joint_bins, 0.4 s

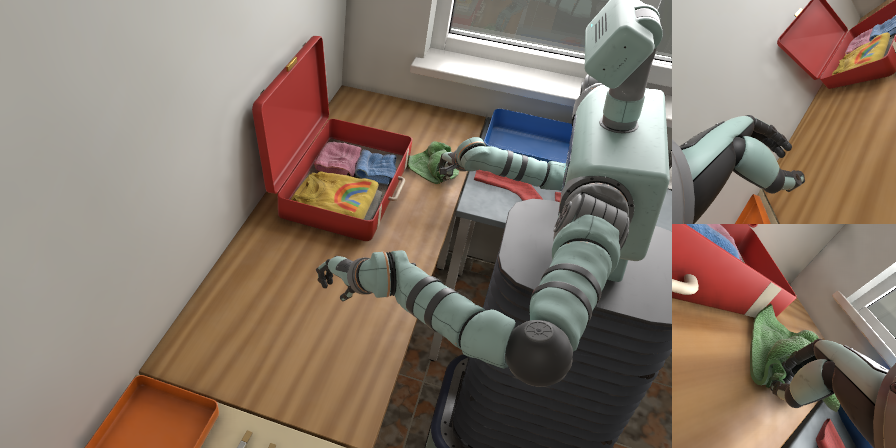R joints -4 17 -4 113 7 -99 96, 374 -384 15, 6 -10 -99, 53 -84 11, 3, tips 14 36 102, 17 52 105, 3 51 104. L joints 18 91 -24 118 80 -34 27, 470 339 227, 19 -9 -98, -89 41 -21, 30, tips 12 -18 104, 18 -60 105, 3 -60 106. Torso joints 250. Base. Camera 222 1170 1171, 22 -71 -67, -94 -33 4

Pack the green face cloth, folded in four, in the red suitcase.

128 127 130 129 133 126 126 0 129 136 123 128 122 125 128 125 127 128 128 128 128 128 128 128 93 128 128 128 128 128 128 128 128 128 128 128 128 128
